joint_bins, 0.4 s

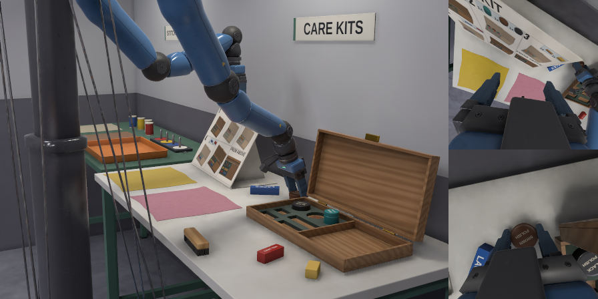R joints -6 27 39 -9 -47 25, 623 -189 28, 33 -9 -94, -24 -97 0, 55. L joints -8 36 78 0 -114 8, 623 138 312, 0 0 -100, 0 -100 0, 94. Torso joints 845. Base. Camera -696 -1292 525, 65 73 -20, 74 -67 0

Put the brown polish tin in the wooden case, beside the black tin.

125 96 207 132 82 123 140 128 128 129 128 127 128 255 128 128 128 128
